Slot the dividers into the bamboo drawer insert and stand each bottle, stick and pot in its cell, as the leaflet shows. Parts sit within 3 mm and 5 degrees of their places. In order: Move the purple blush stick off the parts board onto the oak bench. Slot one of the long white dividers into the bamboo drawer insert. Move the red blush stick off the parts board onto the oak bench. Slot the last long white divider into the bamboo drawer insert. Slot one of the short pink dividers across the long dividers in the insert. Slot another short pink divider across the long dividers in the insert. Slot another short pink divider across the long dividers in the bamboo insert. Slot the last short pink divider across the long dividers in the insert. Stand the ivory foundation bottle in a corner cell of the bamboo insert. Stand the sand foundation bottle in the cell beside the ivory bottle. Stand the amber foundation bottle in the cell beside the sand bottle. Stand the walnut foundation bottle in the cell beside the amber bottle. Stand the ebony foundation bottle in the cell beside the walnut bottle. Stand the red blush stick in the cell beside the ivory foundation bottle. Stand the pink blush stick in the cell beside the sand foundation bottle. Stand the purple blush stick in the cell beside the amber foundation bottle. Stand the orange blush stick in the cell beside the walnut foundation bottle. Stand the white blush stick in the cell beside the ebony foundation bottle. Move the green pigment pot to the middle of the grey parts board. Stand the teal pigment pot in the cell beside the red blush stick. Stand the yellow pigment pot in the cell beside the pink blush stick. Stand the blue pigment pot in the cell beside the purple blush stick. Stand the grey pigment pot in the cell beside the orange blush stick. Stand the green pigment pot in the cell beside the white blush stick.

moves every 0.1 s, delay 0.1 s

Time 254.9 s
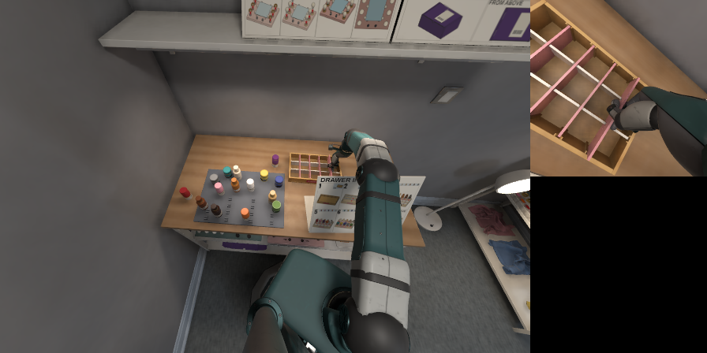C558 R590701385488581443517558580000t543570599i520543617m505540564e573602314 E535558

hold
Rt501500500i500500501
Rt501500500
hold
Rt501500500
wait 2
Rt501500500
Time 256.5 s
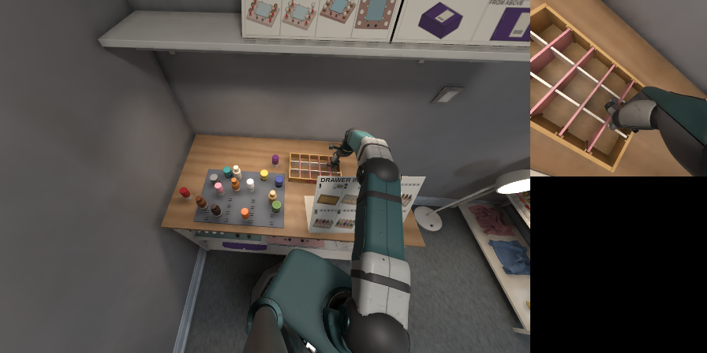C558 R590698385488582443517558580000t549570597i520543618m505540564e573601313 E535558

R501481500t503501498
R500488500
R500493500
hold
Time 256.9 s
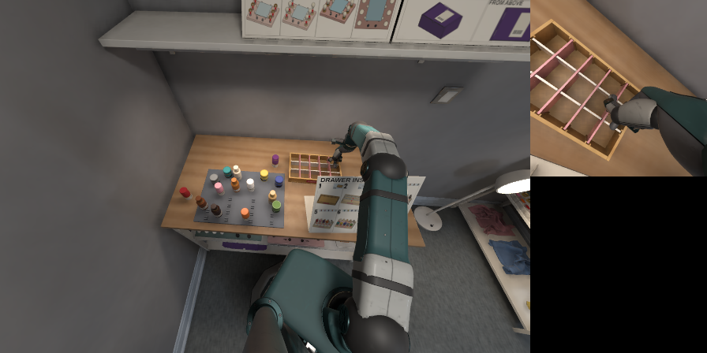C558 R590691385488582443517558580000t553571595i520543618m505540564e573595313 E535558

hold
hold
R500492500
R500484500
R500482500
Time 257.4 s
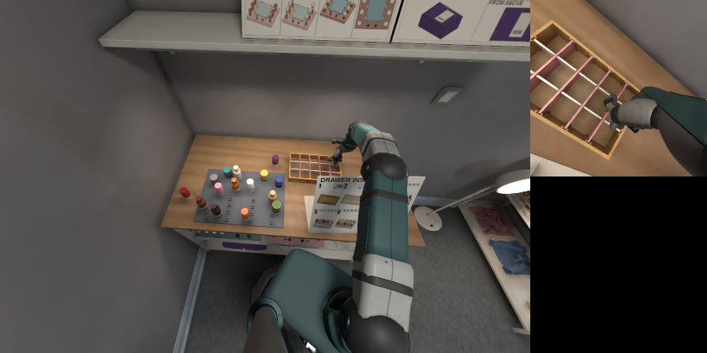C558 R590689384488581443517558580000t553571595i520543618m505540564e573594312 E535558

R500485499
R500491500
hold
hold
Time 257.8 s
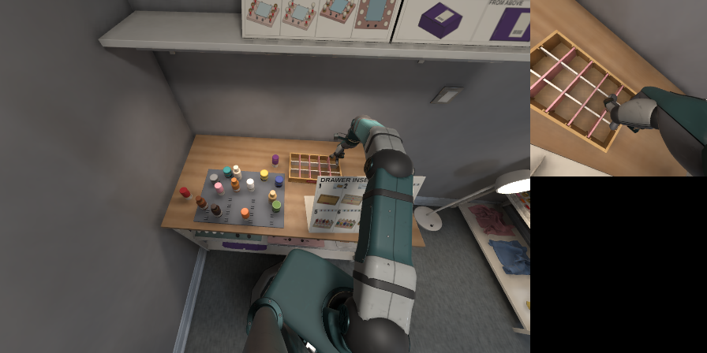C558 R590683385488582443517558580000t553571595i520543618m505540564e573590311 E535558

hold
Rt501501499i501505502
Rt505508496i502528508m500497515
Rt506521488i505565503m499521551
Rt504528482i505582485m499576557
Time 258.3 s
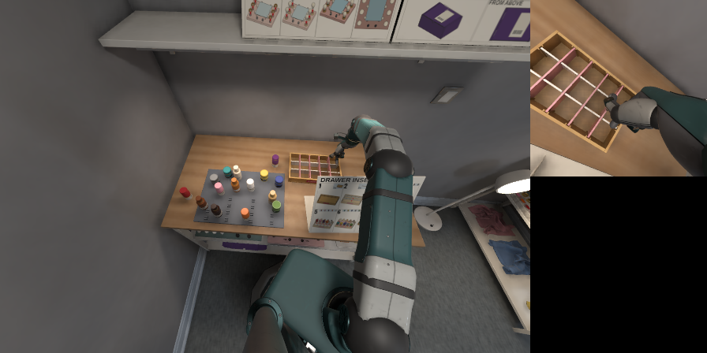C558 R590683385488582443517558580000t555573594i521552622m505539568e573590311 E535558

Rt498524484i504568472m499611521
Rt495515488i502534479m500587490
Ri500512490
Rt498501499i499498502m500508494
